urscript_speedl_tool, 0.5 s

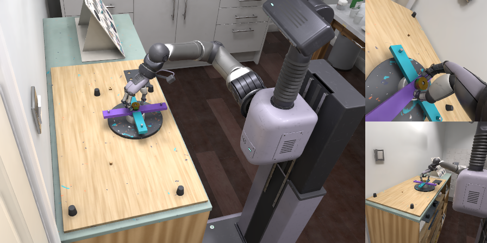R -90 812 961, 2 100 0, -82 2 -57, 35, tips 13 15 104, 20 63 105, 5 63 105, -8 34 55. Base. Camera 898, 6 67 74, 100 -9 0

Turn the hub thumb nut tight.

speedl(in_tool([-0.002, 0.001, -0.001, 0.01, -0.01, -2.11]), a=5)
rq_move(143)
set_thumb([0.000, 0.000, 0.000])
set_index([0.000, 0.000, 0.000])
set_middle([0.000, 0.000, 0.000])
set_ring([0.000, 0.000, 0.000])
set_base([0.000, 0.000, 0.000])
